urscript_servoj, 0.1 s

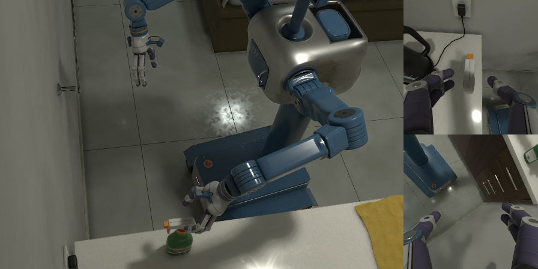R joints 148 -10 80 34 -73 -62, 575 -61 221, -8 41 -91, 59 76 29, 112, tips 0 -65 145, 12 64 146, -12 64 146. L joints 168 50 84 -38 -47 71, 617 498 254, 58 -9 -81, -15 -99 0, 61, tips 0 39 146, 12 -38 147, -12 -38 147. Torso joints 727. Camera 903 986 1508, -27 -49 -83, -93 34 11
servoj([2.5908, -0.1686, 1.3938, 0.6005, -1.2781, -1.0792]) # right
rq_move(28) # right
set_thumb([0.000, -0.065, 0.145]) # right
set_index([0.012, 0.064, 0.146]) # right
set_middle([-0.012, 0.064, 0.146]) # right
servoj([2.9350, 0.8686, 1.4622, -0.6606, -0.8160, 1.2456]) # left
rq_move(132) # left
set_thumb([0.000, 0.039, 0.146]) # left
set_index([0.012, -0.038, 0.147]) # left
set_middle([-0.012, -0.038, 0.147]) # left
set_torso([0.727])

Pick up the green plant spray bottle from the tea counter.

servoj([2.5901, -0.1684, 1.3929, 0.6004, -1.2784, -1.0789]) # right
rq_move(29) # right
servoj([2.9415, 0.9236, 1.5115, -0.7311, -0.7466, 1.2855]) # left
rq_move(172) # left
set_thumb([0.000, 0.028, 0.146]) # left
set_index([0.012, -0.026, 0.147]) # left
set_middle([-0.012, -0.026, 0.147]) # left
